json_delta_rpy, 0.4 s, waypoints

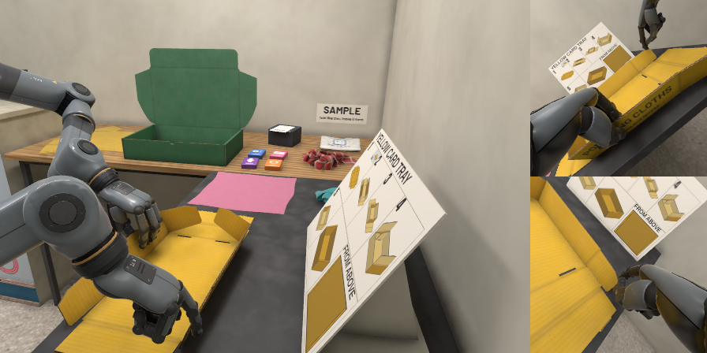R 589 -227 56, -15 0 -99, 99 1 -15, 0, tips 35 77 95, 30 111 120, 6 40 65, -13 38 59. L 502 60 37, 19 -8 -98, -91 35 -21, 0, tips 17 -39 123, 24 -53 124, 6 -53 123, -13 -51 121. Base. Camera 721 -630 444, 7 93 -35, 100 -7 1

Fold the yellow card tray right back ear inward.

{"right": {"position": {"x": 0.1, "y": 0.0, "z": -0.2}, "thumb": {"thumb_x": 0.8, "thumb_y": 0.3, "thumb_z": -0.8}, "index": {"index_x": -0.1, "index_y": -0.2, "index_z": 0.1}, "middle": {"middle_x": 0.0, "middle_y": -0.8, "middle_z": 0.6}, "ring": {"ring_x": -0.1, "ring_y": 0.0, "ring_z": -0.1}}, "left": {"position": {"x": 3.9, "y": -0.7, "z": -3.6}, "rotation": {"roll": 1.4, "pitch": 4.9, "yaw": 0.5}, "thumb": {"thumb_x": 3.1, "thumb_y": -23.9, "thumb_z": -10.2}, "index": {"index_x": -1.0, "index_y": 14.0, "index_z": -6.2}, "middle": {"middle_x": 0.0, "middle_y": 5.8, "middle_z": -2.8}, "ring": {"ring_x": 0.0, "ring_y": 3.6, "ring_z": -1.6}}}
